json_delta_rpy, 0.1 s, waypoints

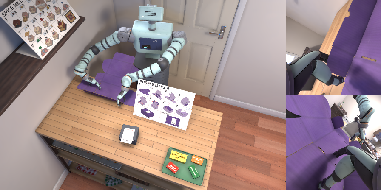R 415 -434 903, 2 3 -100, 22 98 3, 81, tips 13 -10 102, 17 89 104, 3 90 106. L 563 -161 928, 16 13 -98, -85 52 -7, 42, tips 13 -12 105, 18 -66 105, 4 -67 105. Base. Camera 1622 237 2446, -60 -13 -79, -17 98 -3

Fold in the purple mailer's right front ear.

{"right": {"position": {"x": -0.6, "y": 0.2, "z": -10.8}, "rotation": {"roll": -0.6, "pitch": 0.7, "yaw": -0.1}, "grip": 0.89, "thumb": {"thumb_x": -2.8, "thumb_y": 4.8, "thumb_z": 1.3}, "index": {"index_x": 0.8, "index_y": -0.7, "index_z": 0.1}, "middle": {"middle_x": -1.0, "middle_y": -6.6, "middle_z": 2.3}}, "left": {"position": {"x": 2.2, "y": 0.3, "z": -2.2}, "rotation": {"roll": 0.1, "pitch": -0.2, "yaw": 0.1}, "grip": 0.53, "thumb": {"thumb_x": 0.0, "thumb_y": 0.1, "thumb_z": 0.0}, "index": {"index_x": 0.0, "index_y": -0.5, "index_z": 0.2}, "middle": {"middle_x": 0.0, "middle_y": 0.6, "middle_z": 0.0}}, "base": {"forward": 0.1, "left": -0.2, "turn_left": 0.0}}
